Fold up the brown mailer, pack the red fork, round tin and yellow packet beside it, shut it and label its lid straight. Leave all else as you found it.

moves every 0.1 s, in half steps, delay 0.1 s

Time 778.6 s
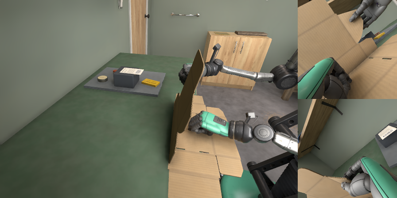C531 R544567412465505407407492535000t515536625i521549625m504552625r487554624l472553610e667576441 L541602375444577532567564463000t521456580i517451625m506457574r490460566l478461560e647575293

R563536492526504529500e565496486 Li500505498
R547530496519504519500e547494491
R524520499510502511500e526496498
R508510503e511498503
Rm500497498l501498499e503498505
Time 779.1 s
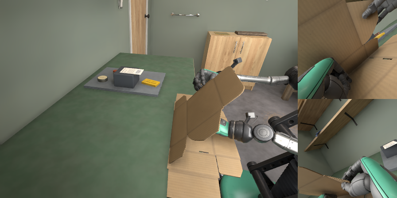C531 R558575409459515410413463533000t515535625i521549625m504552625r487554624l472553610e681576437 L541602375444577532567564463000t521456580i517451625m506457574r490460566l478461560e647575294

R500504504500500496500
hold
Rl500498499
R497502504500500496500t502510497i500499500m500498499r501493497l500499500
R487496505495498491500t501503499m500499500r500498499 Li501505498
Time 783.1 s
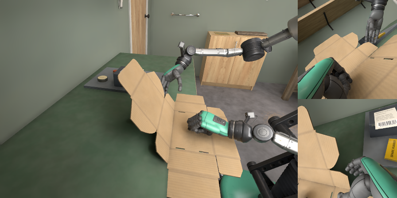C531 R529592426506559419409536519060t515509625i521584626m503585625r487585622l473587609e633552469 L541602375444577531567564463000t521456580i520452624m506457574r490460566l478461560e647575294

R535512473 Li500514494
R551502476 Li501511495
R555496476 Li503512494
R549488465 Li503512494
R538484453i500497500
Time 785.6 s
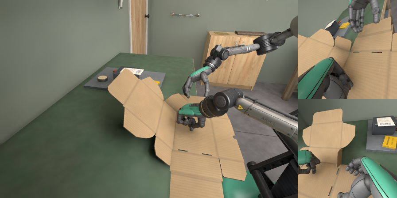C531 R557590417495574433404513523060t515509625i521584626m504584625r487585622l473587609e657548483 L539601376495600503555506417000t521456580i519464619m506457574r490460566l478461560e604550285

R542504473539500540500 L499518489496538505500i500501500
R541508467540500538500 L497518490497538504500i499498500
R542514451540504533500 L497520490497536504500i499498500
R542518433543508530500 L497520490499536503500i498497501
R543520414543514527500 L498520488506534503500i497494503
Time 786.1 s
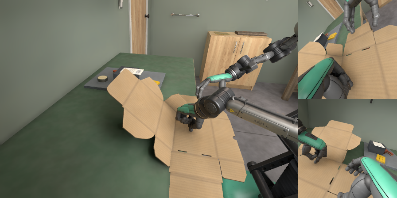C531 R568592409467587464406473520060t515509625i521584626m504584625r487585622l473587609e671555477 L539601376492600504525506403000t521456580i519463619m506457574r490460566l478461560e601546286

R542522404543516522500 L499520485513532502500i497493503
R537528402542518521500e527562375 L496522484519532501500
R528536406539516518500e513544387 L495524487521530501500i497493503
R508540424531512516500e496530407 L494526488522528500500
R489540445522510511500e483522428 L494528489521526501500
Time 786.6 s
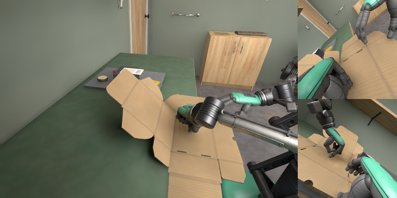C531 R577599385448585502416449518059t515510625i521584626m504584625r487585622l473587609e680574447 L539601375493597522497521402000t521456580i519462620m506457574r490460566l478461560e601548288

R471526470513506507500t501499500 L494528489518522500500
R460508489506502503500t502498500 L495530491512516501500
R462482502 L497530495507510501500
R472462508t502500500
R474446511 Li498497501
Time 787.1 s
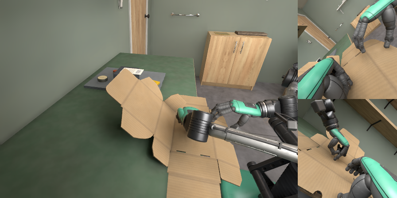C531 R571600380444582511419443516061t515508624i521584626m504584625r487585622l473587609e675577435 L539601374497593536482535408000t521456580i519459621m506457574r490460566l478461560e601550292

R471442513
R464446514t500501500
R454454515 Li498498501
R445466515e451500505
R440476518e434496521 Li499499501
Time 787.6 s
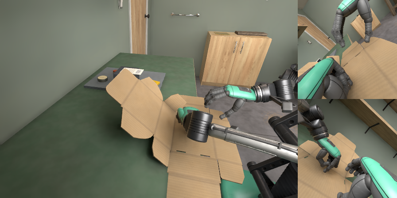C531 R563586383444582511419443516060t516509624i521584626m504584625r487585622l473587609e670578433 L539601374497593536482535408000t521456580i519460621m506457574r490460566l478461560e601550292

R435492518t499500500e438494519
R435506518e451494505
R438514515 Li499499501
R446520513
R461522507 Li499498501
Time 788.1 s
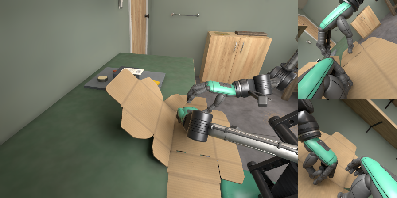C531 R548586388444582511419443516060t515509624i521584626m504584625r487585622l473587609e656576436 L539601375497593536482535408000t521456580i519461621m506457574r490460566l478461560e601550292

R474518507 Li499499500
R484512504 Li499499500
Li498497501
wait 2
Li498496501
hold
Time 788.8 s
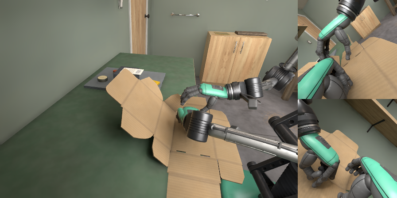C531 R543589389444582511420443516060t515509624i521584626m504584625r487585622l473587609e653576435 L539601374497593536482535408000t521456580i519460621m506457574r490460566l478461560e601550292

R494504501
R493506499 Li498497502
Li498496502
Li498498502
Li499499501
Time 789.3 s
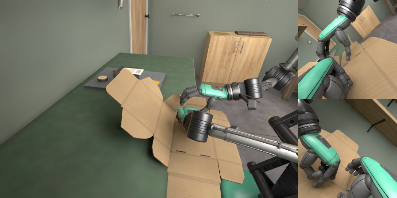C531 R543589389444582511420443516060t515509624i521584626m504584625r487585622l473587609e653576435 L539601374497593536482535408000t521456580i519460621m506457574r490460566l478461560e601550292

hold
R507502496
R527502491
R552504484502502499500 Li499497501
R576502476e549506504 Li498497501
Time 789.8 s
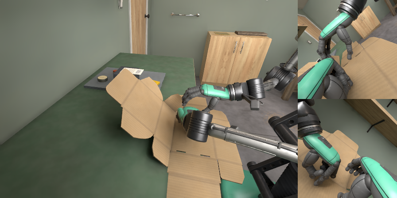C531 R545589388444582511420443516060t515509624i521584626m504584625r487585622l473587609e655576435 L539601375497593536482535408000t521456580i519461621m506457574r490460566l478461560e601550292

R591506471e558504503
R597510470500502500500e562502502
R592522468
R582536466
R561550470
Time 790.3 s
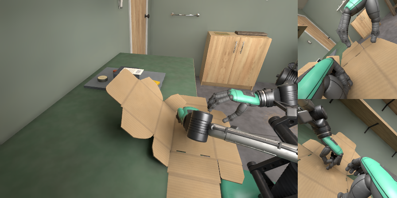C531 R569591380444582512420442517060t515509624i521584626m504584625r487585622l473587609e670577436 L539601374497593536482535408000t521456580i519460621m506457574r490460566l478461560e601550292

R536564479 Li499498501
R506564490
R478552498
R462526504
R459500508e472502499
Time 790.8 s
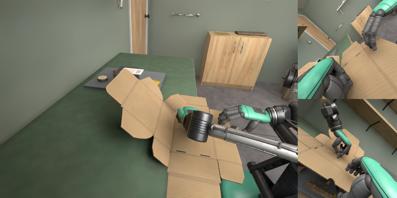C531 R578604375444582513420442517060t515509624i521584626m504584625r487585622l473587609e675577434 L539601374497593536482535408000t521456580i519460621m506457574r490460566l478461560e601550292

R466474509 Li499498501
R479456507
R481442508t501505500
R476436510t501508501 Li499499500
R466438513t500509501
